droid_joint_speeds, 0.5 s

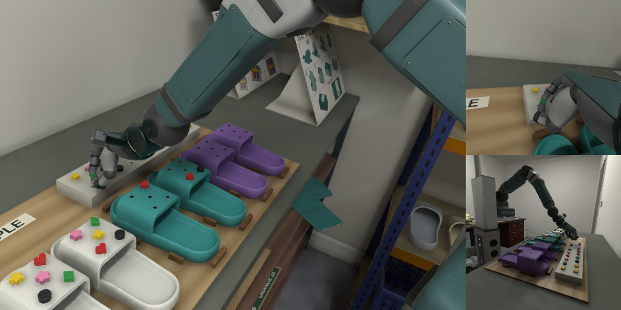R joints 81 56 89 -10 35, 200 -670 51, 38 -15 -91, -32 -95 2, 3, tips 18 33 106, 18 57 108, 7 44 66. Torso joints 705. Base. Camera 496 -75 518, -66 -57 -50, -71 68 16

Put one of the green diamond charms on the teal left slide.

[0.10, -0.47, 0.68, -0.18, -0.06, 0.99, 0.000, 0.000, 0.000, 0.000, 0.000, 0.000, 0.000, 0.000, 0.002, 0.000, 0.000, 0.000, 0.000]
